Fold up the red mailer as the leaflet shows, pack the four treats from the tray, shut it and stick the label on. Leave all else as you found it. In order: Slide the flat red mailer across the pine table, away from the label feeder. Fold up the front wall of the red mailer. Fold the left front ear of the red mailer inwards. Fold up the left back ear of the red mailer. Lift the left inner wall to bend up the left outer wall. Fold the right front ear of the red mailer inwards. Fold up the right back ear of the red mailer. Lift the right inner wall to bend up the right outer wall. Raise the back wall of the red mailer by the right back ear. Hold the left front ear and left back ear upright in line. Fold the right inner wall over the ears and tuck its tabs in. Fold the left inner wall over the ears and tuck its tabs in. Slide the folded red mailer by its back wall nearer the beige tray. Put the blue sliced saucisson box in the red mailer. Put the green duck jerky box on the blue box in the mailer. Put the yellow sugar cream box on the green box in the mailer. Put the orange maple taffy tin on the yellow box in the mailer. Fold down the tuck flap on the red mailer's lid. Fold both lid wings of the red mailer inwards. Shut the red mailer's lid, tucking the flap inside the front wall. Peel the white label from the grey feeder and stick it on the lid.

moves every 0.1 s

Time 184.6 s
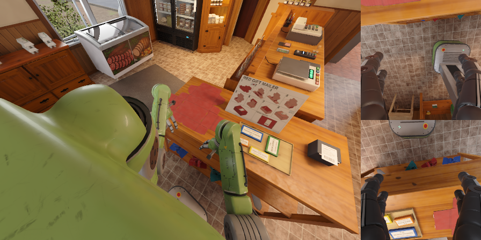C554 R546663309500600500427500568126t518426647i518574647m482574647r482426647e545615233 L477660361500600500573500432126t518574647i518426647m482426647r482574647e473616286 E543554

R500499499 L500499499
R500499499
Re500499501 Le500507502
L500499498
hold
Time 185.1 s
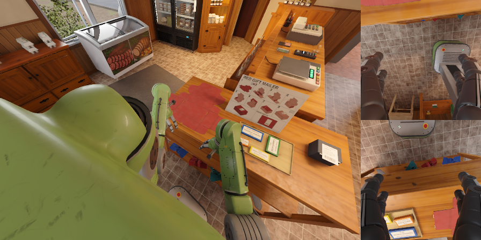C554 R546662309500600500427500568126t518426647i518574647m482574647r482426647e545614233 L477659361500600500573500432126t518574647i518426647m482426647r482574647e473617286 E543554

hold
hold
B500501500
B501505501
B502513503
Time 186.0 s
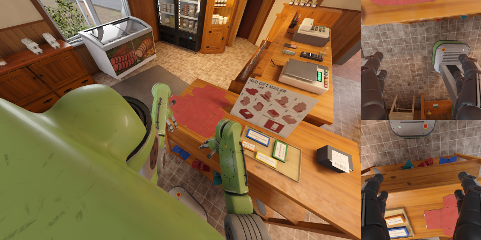C554 R545662310500600500427500568126t518426647i518574647m482574647r482426647e544614235 L477659361499600500573501432126t518574647i518426647m482426647r482574647e472617288 E543554

B507550512
B507554513
B508558514
B508561515
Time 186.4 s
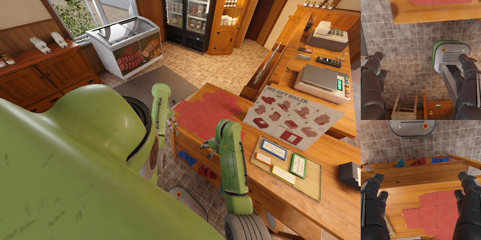C554 R545662309500600500427500568126t518426647i518574647m482574647r482426647e544614234 L477659361499600500573500432126t518574647i518426647m482426647r482574647e473617287 E543554

B508562515
B508562515
B508561514
B508559514
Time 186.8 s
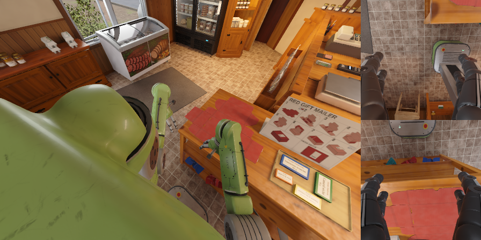C554 R546662309500600500427500568126t518426647i518574647m482574647r482426647e545614233 L477659360500600500573500432126t518574647i518426647m482426647r482574647e473617286 E543554

B507555513
B507550512
B506545511
B505538509
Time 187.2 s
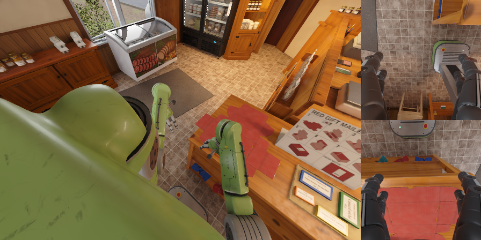C554 R546662309500600500427500568126t518426647i518574647m482574647r482426647e544614234 L478659360500600500573500432126t518574647i518426647m482426647r482574647e472617287 E543554

B504531507
B504523505
B503514504
B501506502
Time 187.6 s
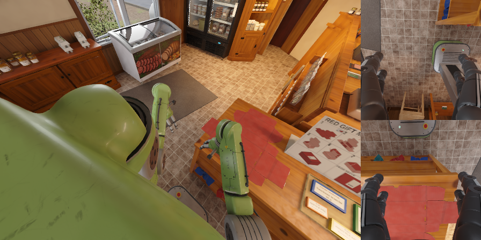C554 R546662308500600500427500568126t518426647i518574647m482574647r482426647e546614232 L478659360500600499573500432126t518574647i518426647m482426647r482574647e474617285 E543554

hold
hold
hold
hold
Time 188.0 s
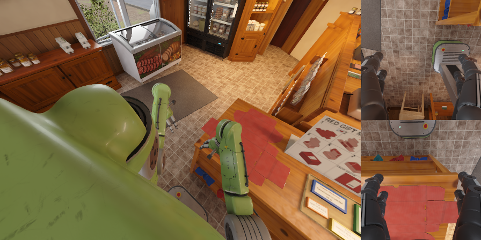C554 R546662309500600500427500568126t518426647i518574647m482574647r482426647e544614233 L477659360499600500573500432126t518574647i518426647m482426647r482574647e473617287 E543554

hold
hold
hold
hold
